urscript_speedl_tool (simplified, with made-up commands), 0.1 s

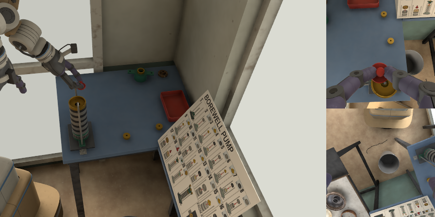R -291 637 523, 0 100 0, 18 0 98, 126, tips 0 -74 146, 0 74 147. L -181 798 792, 53 83 14, 25 0 -97, 7, tips 0 11 145, 0 -12 147. Base. Camera 1080, 8 75 66, 99 -11 0

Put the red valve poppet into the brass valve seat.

right: speedl(in_tool([0.000, 0.000, 0.000, 0.00, 0.00, 0.00]), a=5)
right: rq_move(0)
right: set_thumb([0.000, 0.000, 0.000])
right: set_index([0.000, 0.000, 0.000])
left: speedl(in_tool([-0.103, 0.022, 0.084, 0.00, 0.00, 0.00]), a=5)
left: rq_move(255)
left: set_thumb([0.000, 0.000, 0.000])
left: set_index([0.000, 0.000, 0.000])
set_base([0.000, 0.000, 0.00])
